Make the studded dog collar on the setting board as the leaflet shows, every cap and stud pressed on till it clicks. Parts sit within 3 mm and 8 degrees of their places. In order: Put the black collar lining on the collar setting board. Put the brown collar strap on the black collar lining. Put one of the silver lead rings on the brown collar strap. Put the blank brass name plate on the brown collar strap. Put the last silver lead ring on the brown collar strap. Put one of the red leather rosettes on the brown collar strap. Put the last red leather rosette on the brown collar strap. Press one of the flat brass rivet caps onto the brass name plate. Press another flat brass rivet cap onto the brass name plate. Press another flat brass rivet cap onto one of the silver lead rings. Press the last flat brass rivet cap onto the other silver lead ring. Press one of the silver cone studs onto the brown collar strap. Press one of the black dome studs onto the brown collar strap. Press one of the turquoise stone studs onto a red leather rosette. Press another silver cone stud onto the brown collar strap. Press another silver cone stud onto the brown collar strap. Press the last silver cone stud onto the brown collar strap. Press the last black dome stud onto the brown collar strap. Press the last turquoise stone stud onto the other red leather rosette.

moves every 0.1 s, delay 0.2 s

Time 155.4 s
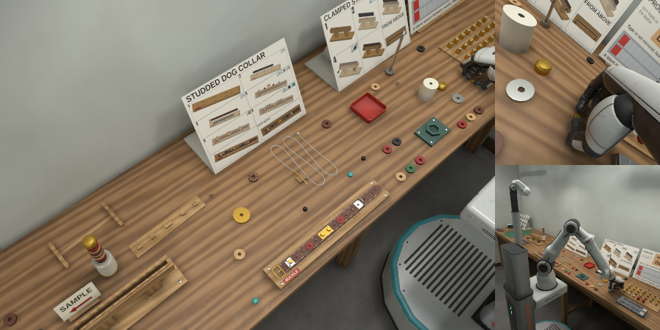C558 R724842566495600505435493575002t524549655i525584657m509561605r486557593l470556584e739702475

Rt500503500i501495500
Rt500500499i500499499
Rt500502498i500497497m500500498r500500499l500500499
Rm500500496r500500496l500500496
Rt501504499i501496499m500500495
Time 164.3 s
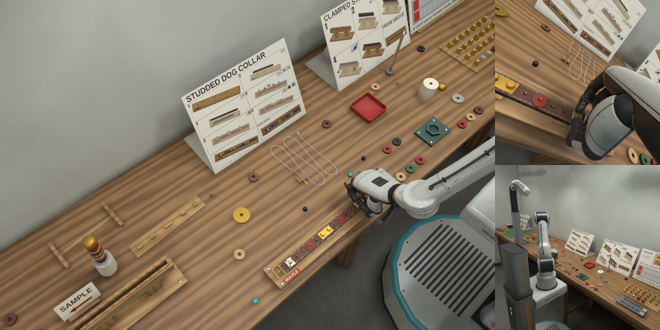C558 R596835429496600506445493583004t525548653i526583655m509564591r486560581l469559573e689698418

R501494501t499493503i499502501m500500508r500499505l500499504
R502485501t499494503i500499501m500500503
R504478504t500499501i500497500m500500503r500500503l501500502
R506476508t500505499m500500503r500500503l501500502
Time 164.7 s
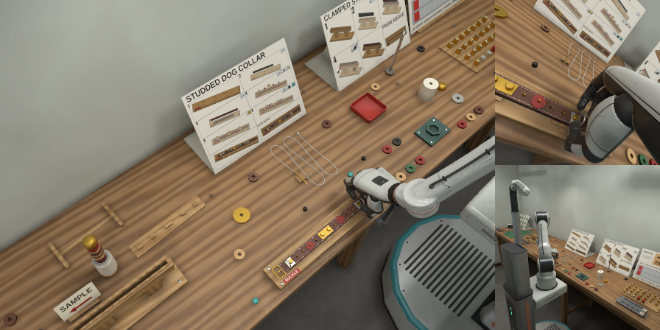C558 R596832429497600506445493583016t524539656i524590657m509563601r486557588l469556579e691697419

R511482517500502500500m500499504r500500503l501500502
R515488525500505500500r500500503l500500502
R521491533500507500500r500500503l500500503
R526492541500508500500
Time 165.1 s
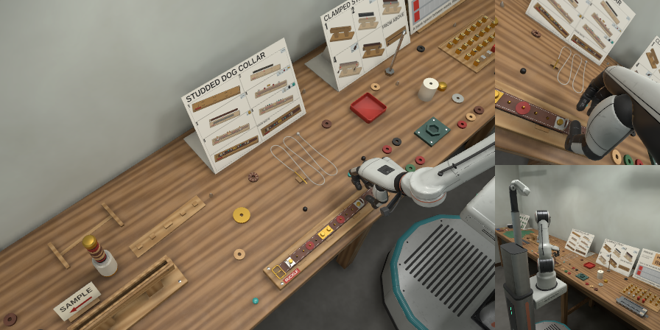C558 R600825436496600506448493585010t524544655i525589657m509562605r486558592l469556582e699693422

R529493546500508500500
R530493548500508500500
R529493546501508500500
R529493546501509499500
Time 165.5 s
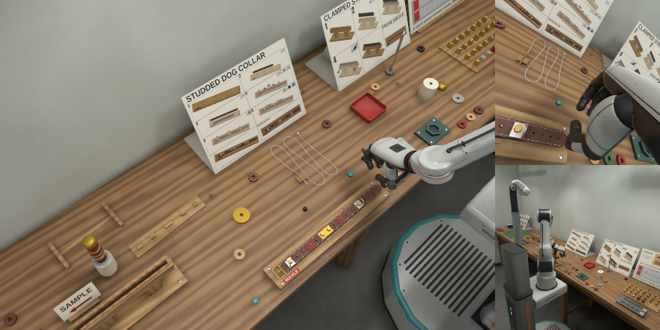C558 R611821455497600505458494591010t524544655i525589657m509562605r486558594l469556584e709690428

R529493546501508499500
R530493547502508500500
R530493546502509500500
R529493546501508499500
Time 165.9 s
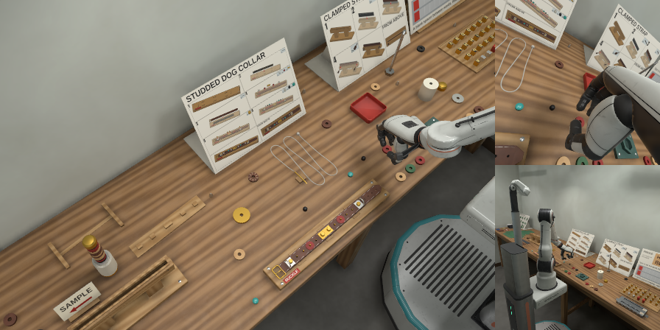C558 R624819475497600506469494595010t524544655i525589657m509562605r486558594l469556584e718689430

R529493547501508499500
R529493547502509500500
R530493547502509500500
R529493546502508499500
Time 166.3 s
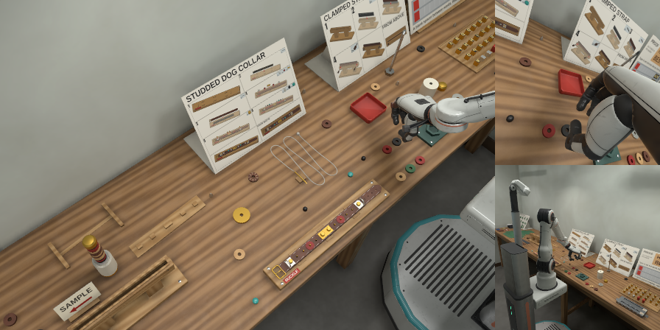C558 R637816495498600505481494598010t524544655i525589657m509562605r486558594l469556584e723688431

R530493547502508499500
R529493547502508500500
R529494547502509500500
R529495547501509499500
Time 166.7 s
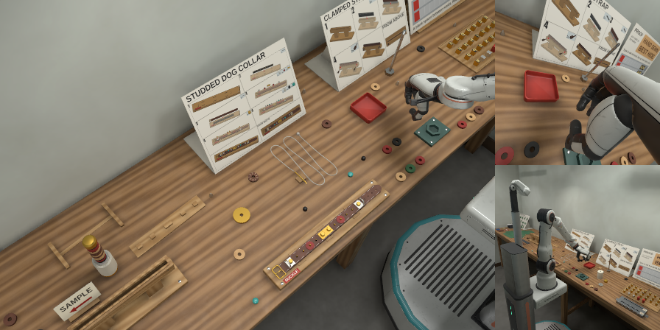C558 R649813515499600506492494600010t524544655i525589657m509562605r486558594l469556584e724688432

R529497547501508499500
R530498547502508499500
R529499546502508499500
R529500547502509500500
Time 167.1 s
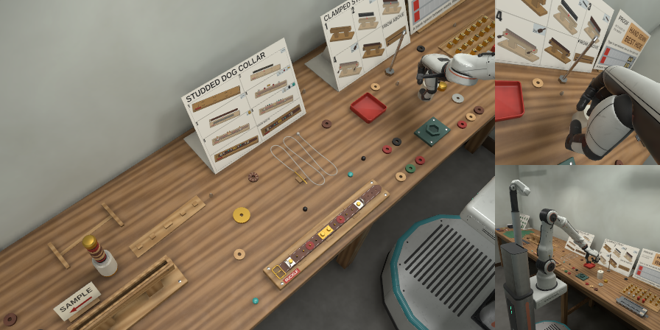C558 R662812536500600505505495600010t524544655i525589657m509562605r486558594l469556584e721689437

R529502547502509500500
R529503547502508499500
R528504546502508499500
R529505547502509499500
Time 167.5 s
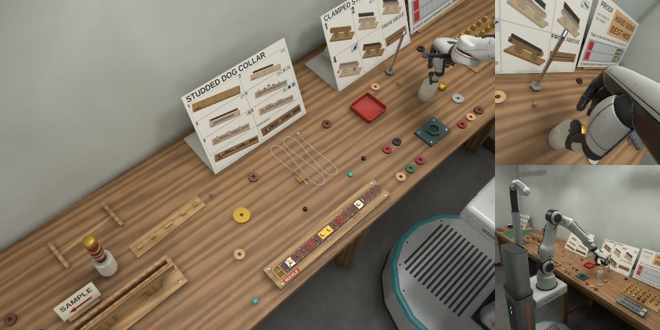C558 R674813556501600505516495598010t524544655i525589657m509562605r486558594l469556584e718691448

R529506547502508499500
R529506547502508500500
R529505547502508500500
R529505546502508499500
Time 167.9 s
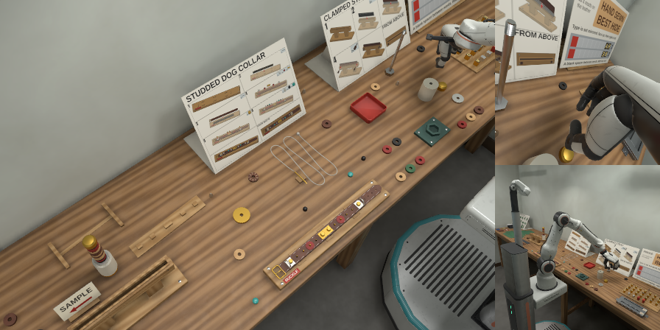C558 R687816576501600505528495596010t524544655i525589657m509562605r486558594l469556584e715695461

R529506546502509499500
R529506547502509499500
R528505546501508499500
R529505547502508500500
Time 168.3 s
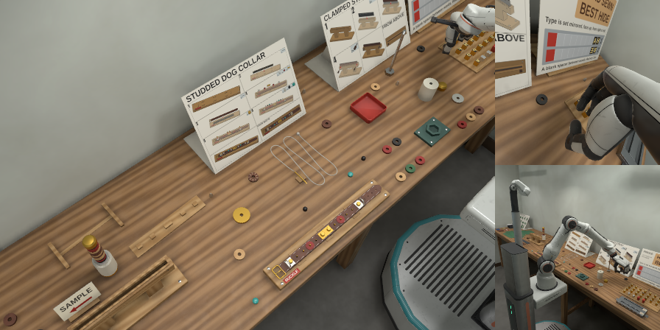C558 R699819596502600505540495591010t524544655i525589657m509562605r486558594l469556584e715703476

R529506547502508500500
R529506546502508499500
R528505546502508499500
R528506546502508499500
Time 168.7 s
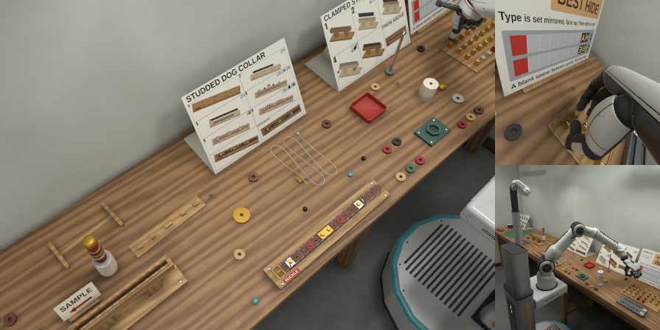C558 R712822616503600504551495586010t524544655i525589657m509562605r486558594l469556584e717715491

R527506544502508499500
R524507540502509499500
R519511533502507499500
R514518524
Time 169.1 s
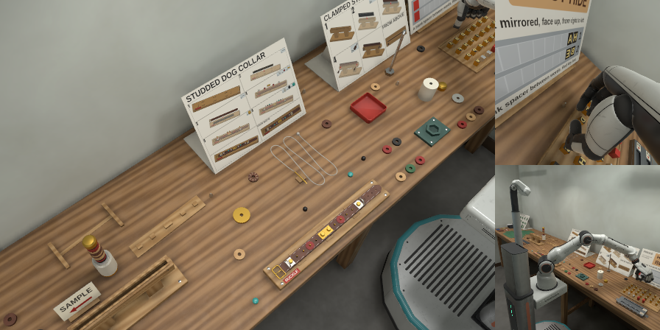C558 R725825637504600504562495578010t524544655i525589657m509562605r486558594l469556584e719732505

R508522515502501500500
R503521507
R500515502
R499507500
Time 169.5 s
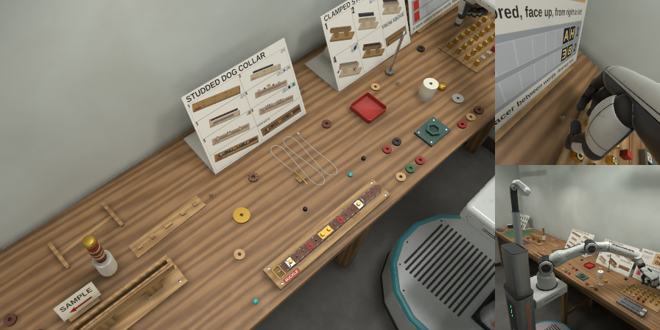C558 R728834643504600504564495577010t524544655i525589657m509562605r486558594l469556584e720745511

hold
hold
hold
hold
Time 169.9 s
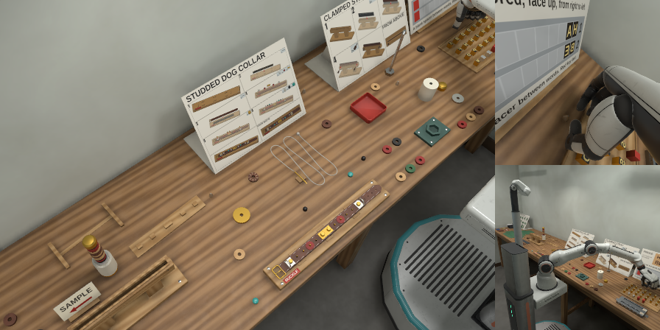C558 R728836643504600505563494577010t524544655i525589657m509562605r486558594l469556584e720746511

hold
R499498497
hold
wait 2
R497503502
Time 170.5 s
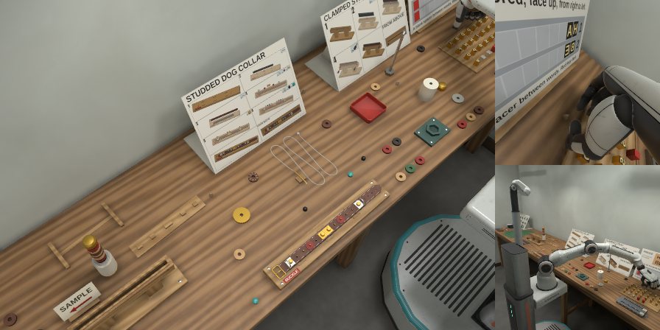C558 R728836642504600505564494577010t524544655i525589657m509562605r486558594l469556584e720745511

R495507505500500499500
R495511504
R497511502
R499510501
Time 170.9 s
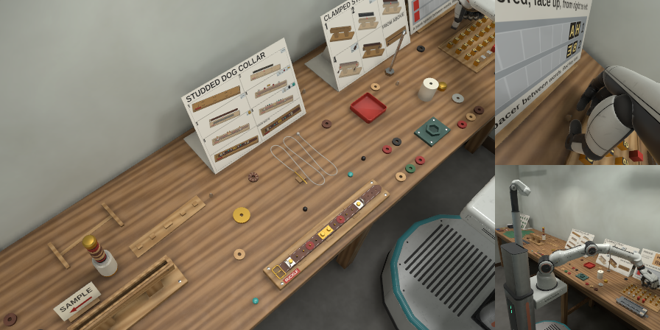C558 R726838644505600505563493577010t524544655i525589657m509562605r486558594l469556584e719750513

R499508500
R500504499
hold
Rt501500500
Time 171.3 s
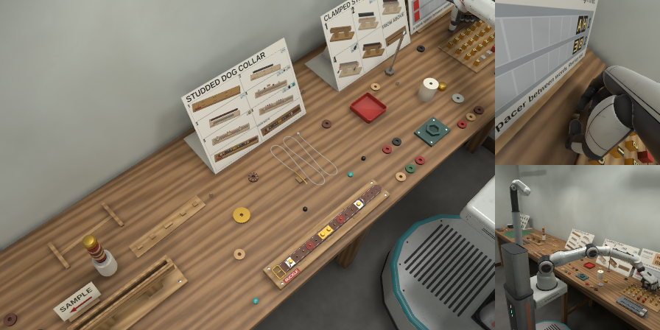C558 R726843645505600505563493577009t524544654i525589657m509562605r486558594l469556584e719753514

hold
Rt500502500i500497499
R500498499t500504501i501494500
R500496499t500504500
Rt500504500i501495500
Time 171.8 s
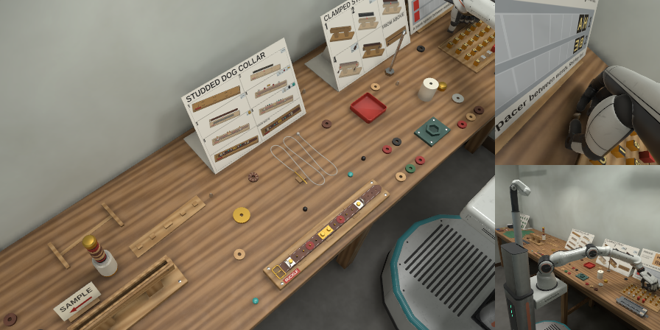C558 R726842645505600505563493577006t524546655i525586657m509562605r486558594l469556584e719753514

Rt500503500i500494500
Rt500503500i500495500
Rt500503500i500495500
Rt500504500i500499500
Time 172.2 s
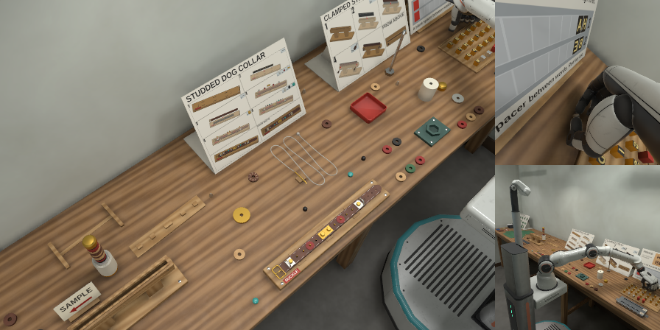C558 R726842645505600505563493577000t524551655i526580657m509562605r486558594l469556584e719753514

Rt500501499i500497498l501500500
Rt501503498i501495497m500500497r500500497l501500498
Rt501504497i501493496m500499495r500500496l501501496
Ri501494497r500500496
Rt500506497i501493497m500500495r500500496l501501496
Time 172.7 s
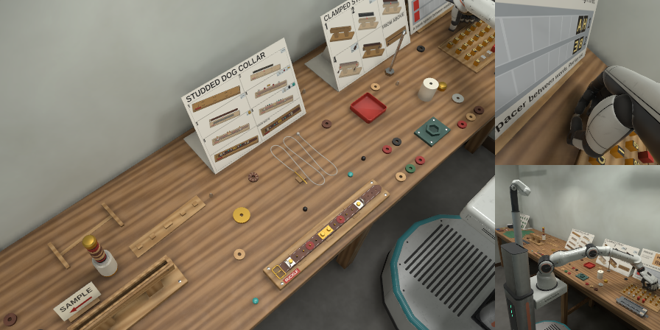C558 R726842645505600505563493577000t525551655i526578657m509562603r486558592l470556583e719753514

R500497498m500500495r500500496l501501497
R500490498m500500496r500500496l500501497
R499481499m500500496r499501496l500501497
R499474498m500500496r499501496l500501497
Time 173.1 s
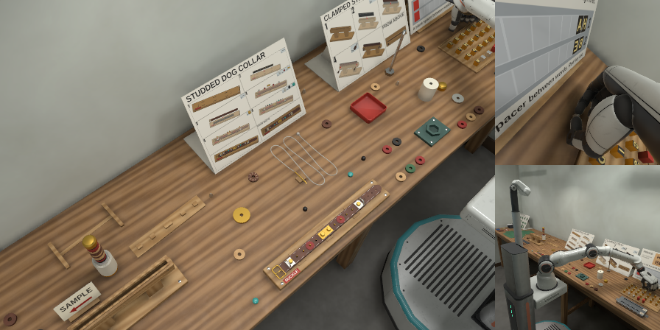C558 R726841645505600505563493577000t525551655i526578657m509561596r486558587l470557578e719752513

R499473497m500500496r500501496l500501497
R497473493m500501497r500501497l500501497
R494476488
R489480482500497500500m500502498r499502498
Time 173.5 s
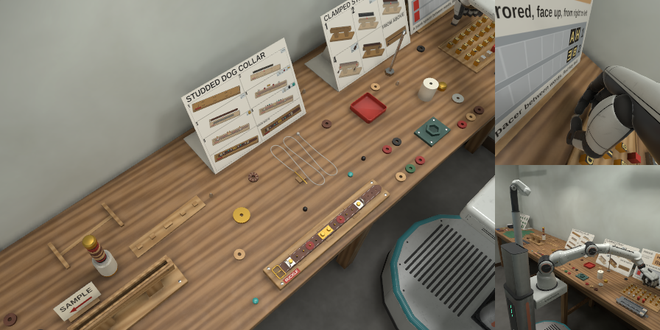C558 R726831644505600505564493577000t525551655i526578657m510561591r486559582l469559574e719746511

R485484476500494500500
R480489466500493500500
R475492457499492500500
R472492452499492500500
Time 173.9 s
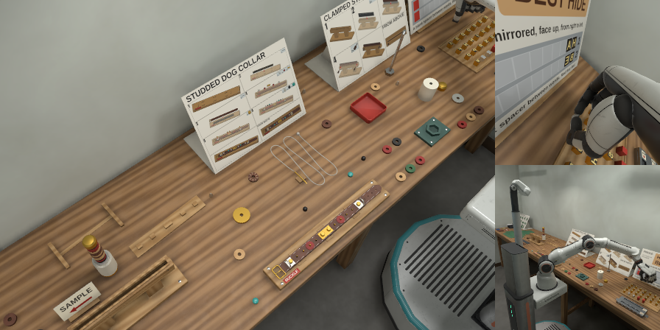C558 R719823634504600507558492581000t525551655i526578657m510564589r485560580l469560572e717729503

R472492453499492500500
R472493452499491500500
R472493453499492500500
R472493453498492501500
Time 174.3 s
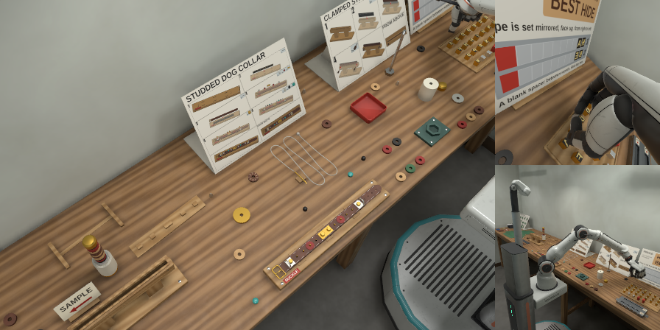C558 R708821616504600508548491587000t525551655i526578657m510564589r485560580l469560572e715712488

R472493453498492501500
R472493453498492500500
R471493454498491500500
R472493454498491501500
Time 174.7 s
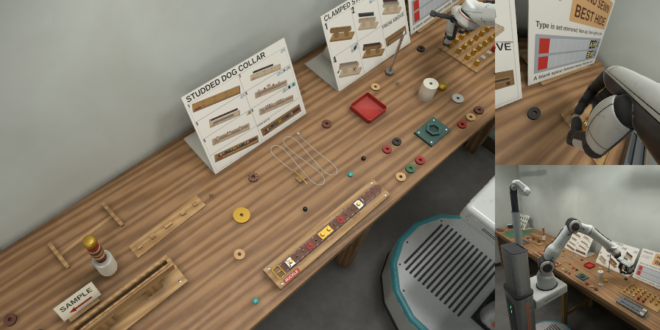C558 R696818596503600508537491593000t525551655i526578657m510564589r485560580l469560572e714701473

R472493453498491501500
R472493453499492500500
R472493453499492500500
R472494453498491501500
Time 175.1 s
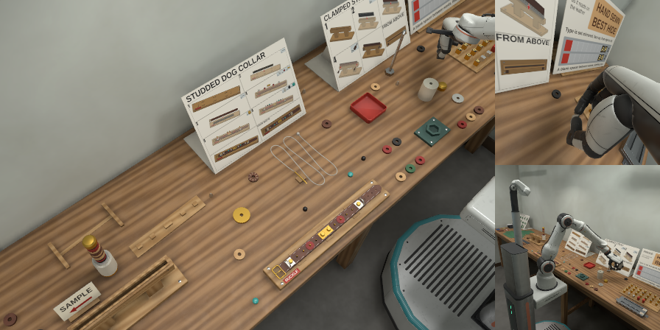C558 R684815576502600508524492597000t525551655i526578657m510564589r485560580l469560572e715694458

R472494454498491501500
R471495454498491500500
R471495454498491500500
R471497454498492501500
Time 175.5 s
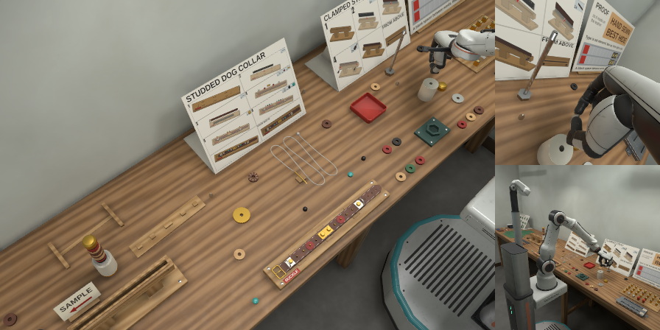C558 R671812555501600509512491599000t525551655i526578657m510564589r485560580l469560572e718690445

R471498453498492501500
R472500454498491500500
R472501454498491500500
R471502454498491500500
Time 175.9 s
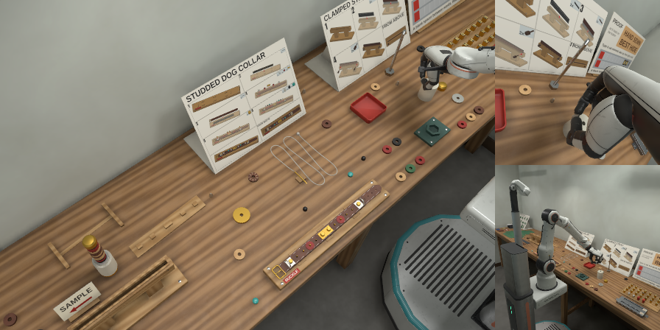C558 R659811535501600508499492600000t525551655i526578657m510564589r485560580l469560572e722689436

R471503455498491501500
R472505455498491501500
R471505454498491500500
R471506453498491500500
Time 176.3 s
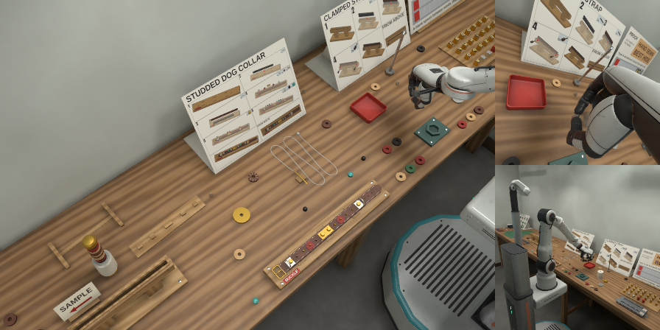C558 R647813515500600508486492599000t525551655i526578657m510564589r485560580l469560572e725688432

R470507454498491501500
R471507454498491501500
R471507454498491500500
R471506454498491500500
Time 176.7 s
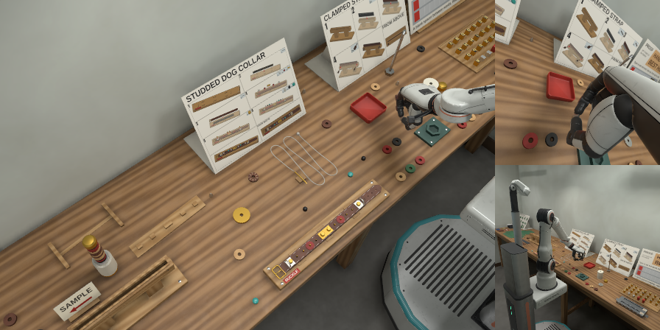C558 R635815495499600508473492596000t525551655i526578657m510564589r485560580l469560572e723688431

R471506454498491500500
R471506454498491501500
R471506455499491501500
R471506455499492500500
